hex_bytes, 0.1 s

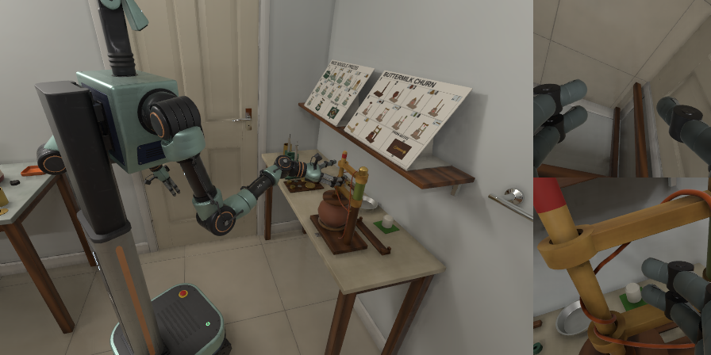R 300 483 909, 98 17 8, 5 18 -98, 96, tips 0 -90 137, 12 23 146, -12 23 147. L -447 698 1125, 29 93 23, -64 1 77, 54, tips 0 36 146, 12 -35 146, -12 -35 147. Base. Camera 758, 1 48 88, 100 -3 0

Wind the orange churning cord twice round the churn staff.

8138008778008008003CE800800800800800800800800800800800800800800800925800800800800800800800800800800800800
